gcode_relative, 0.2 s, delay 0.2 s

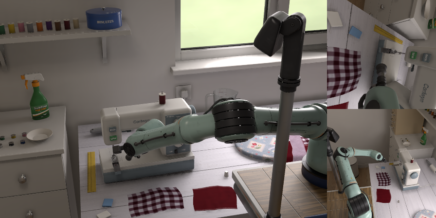R 546 560 177, 57 36 -74, 63 40 67, 40. Camera -718 677 942, 89 -18 -41, -20 -98 -2

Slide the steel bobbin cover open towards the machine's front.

G91 G1 X0.3 Y0.5 Z-0.6
